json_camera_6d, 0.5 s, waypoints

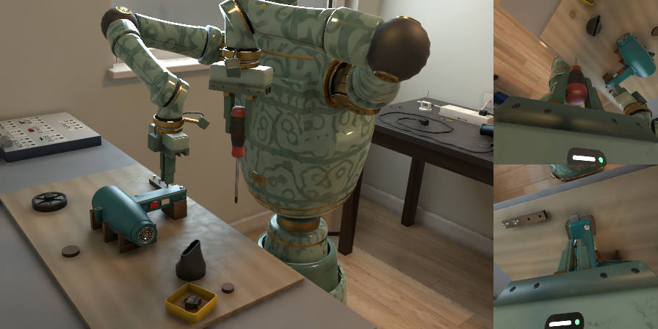R -190 31 1187, -9 92 39, 62 36 -70, 8. L -15 -71 964, -4 93 37, -92 -18 34, 29. Base. Camera 586, 4 -93 -37
{"right": {"position": [-0.190, 0.031, 1.187], "rotation": [0.784, -0.183, 0.594, 0.615, 0.360, -0.701], "gripper": 0.008}, "left": {"position": [-0.015, -0.071, 0.964], "rotation": [-0.383, 0.331, -0.862, -0.923, -0.178, 0.342], "gripper": 0.029}, "base": [0.000, 0.000, 0.000]}

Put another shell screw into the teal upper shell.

{"right": {"position": [-0.190, 0.039, 1.190], "rotation": [0.784, -0.182, 0.594, 0.615, 0.359, -0.702], "gripper": 0.023}, "left": {"position": [-0.015, -0.071, 0.964], "rotation": [-0.383, 0.331, -0.862, -0.923, -0.178, 0.342], "gripper": 0.001}, "base": [0.000, 0.000, 0.000]}
